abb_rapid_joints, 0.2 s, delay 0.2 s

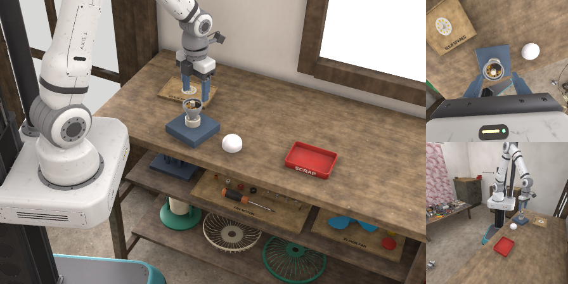R joints -46 16 124 0 40 -5, 346 298 152, 0 0 -100, 78 -63 0, 66. Torso joints 474. Base. Camera 485 -970 1051, -5 76 -65, 100 8 2
MoveAbsJ [-46.2,16.5,124.1,-0.1,39.7,-4.8], vmax, fine, tool0;
g_MoveTo 65.6;
Set_torso [473.9];
Set_base [0.0,0.0,0.0];

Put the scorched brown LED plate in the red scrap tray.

MoveAbsJ [-47.5,17.0,125.0,-0.2,38.3,-3.5], vmax, fine, tool0;
